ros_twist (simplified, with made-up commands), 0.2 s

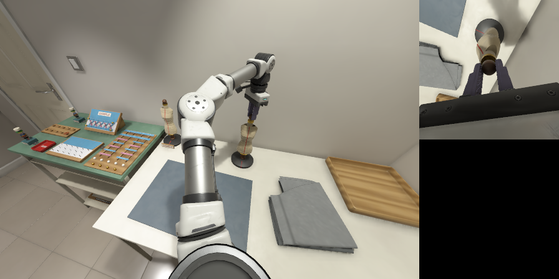R 859 -96 314, -1 0 -100, 88 48 0, 24. Base. Head 9 40. Camera 254 13 656, 75 12 -65, 15 -99 0

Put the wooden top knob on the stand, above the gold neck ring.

twist: {linear: {x: 0.001, y: -0.003, z: -0.022}, angular: {x: 0.00, y: 0.00, z: 0.00}}
gripper: {position: 0.000}
cmd_vel: {linear: {x: 0.000, y: 0.000}, angular: {z: 0.00}}
head: {pan: 0.00, tilt: 0.00}
